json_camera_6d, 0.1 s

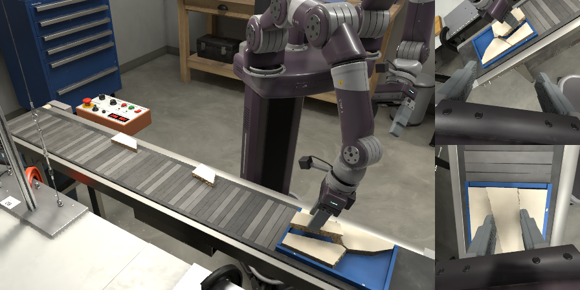R 239 181 876, -26 75 61, 34 -52 78, 40. L 417 -40 922, -42 90 -6, -36 -10 93, 94. Base. Camera 703, 1 -83 -55
{"right": {"position": [0.239, 0.181, 0.876], "rotation": [-0.906, -0.408, 0.117, 0.336, -0.522, 0.784], "gripper": 0.040}, "left": {"position": [0.417, -0.040, 0.922], "rotation": [-0.832, -0.416, -0.367, -0.358, -0.103, 0.928], "gripper": 0.094}, "base": [0.000, 0.000, 0.000]}

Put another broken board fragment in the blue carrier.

{"right": {"position": [0.239, 0.183, 0.876], "rotation": [-0.906, -0.408, 0.117, 0.336, -0.522, 0.784], "gripper": 0.030}, "left": {"position": [0.417, -0.040, 0.922], "rotation": [-0.832, -0.417, -0.367, -0.358, -0.103, 0.928], "gripper": 0.094}, "base": [0.000, 0.000, 0.000]}
